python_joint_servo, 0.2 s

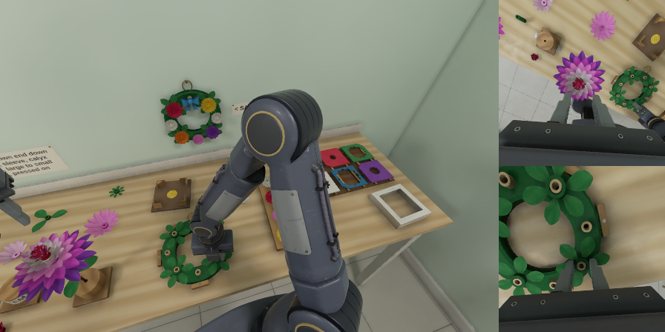R joints -27 39 -5 125 -33 28 77, 337 -78 38, -1 1 -100, -38 -92 0, 26. L joints -20 14 -17 80 -16 88 15, 447 268 343, 0 0 -100, 20 -98 0, 36. Torso joints 507. Base. Camera 44 -37 723, 62 -33 -72, -47 -88 0
right.servo_j([-0.465, 0.686, -0.082, 2.180, -0.584, 0.489, 1.337])
right.gripper.move(0.026)
left.servo_j([-0.350, 0.237, -0.303, 1.397, -0.277, 1.542, 0.266])
left.gripper.move(0.036)
torso.move(0.507)
base.move(0.000, 0.000, 0.000)

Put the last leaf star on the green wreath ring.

right.servo_j([-0.479, 0.686, -0.090, 2.182, -0.590, 0.485, 1.349])
right.gripper.move(0.036)
